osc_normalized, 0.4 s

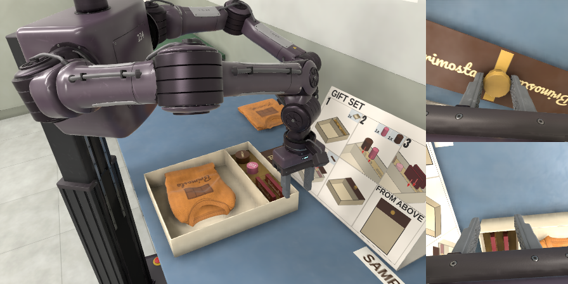R 519 -45 142, 0 0 -100, -80 -60 0, 50. L 516 328 26, 0 0 -100, 61 79 0, 38. Base. Camera 537 -709 706, -26 80 -54, 96 25 -9

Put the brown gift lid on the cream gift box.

[0.000, 0.000, 0.000, 0.000, 0.000, 0.000, 0.10, 0.004, -0.001, 0.032, -0.003, 0.004, 0.000, 1.00, 0.000, 0.000, 0.000]
